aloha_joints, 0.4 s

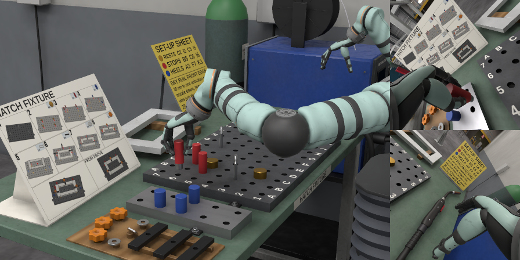R joints 19 59 31 122 113 -137 72, 407 -437 189, 0 0 -100, 100 -9 0, 81, tips 13 -10 103, 18 89 104, 3 90 105. L joints 56 74 -41 104 82 -89 83, 558 346 111, 0 -1 -100, -97 -25 0, 17, tips 13 -24 104, 18 -54 106, 3 -53 105. Torso joints 250. Base. Camera -167 1516 623, 48 -82 -32, -86 -50 0
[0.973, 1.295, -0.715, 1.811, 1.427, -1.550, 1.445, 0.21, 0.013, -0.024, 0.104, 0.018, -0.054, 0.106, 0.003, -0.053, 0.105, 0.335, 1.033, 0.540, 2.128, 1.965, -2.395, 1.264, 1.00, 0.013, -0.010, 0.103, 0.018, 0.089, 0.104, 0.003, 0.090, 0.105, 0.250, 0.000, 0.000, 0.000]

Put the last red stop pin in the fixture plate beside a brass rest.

[1.122, 1.134, -0.766, 1.818, 1.471, -1.656, 1.435, 0.02, 0.015, -0.038, 0.100, 0.017, -0.042, 0.102, 0.004, -0.050, 0.104, 0.334, 1.032, 0.542, 2.129, 1.965, -2.395, 1.263, 1.00, 0.013, -0.010, 0.103, 0.018, 0.089, 0.104, 0.003, 0.090, 0.105, 0.250, 0.000, 0.000, 0.000]
